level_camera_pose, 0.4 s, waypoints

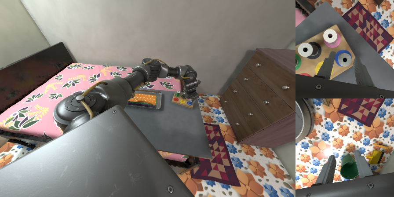R 515 498 -73, 11 99 6, 88 -12 46, 40. L 351 583 536, 39 91 17, 40 1 -92, 40. Base. Head 50 47. Camera 1396, 0 73 68, 100 0 0
R629625232511599506588488546040 L588646384539591517540501408040 B500500500 E500500

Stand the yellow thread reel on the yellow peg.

L573638387538591519545500411040
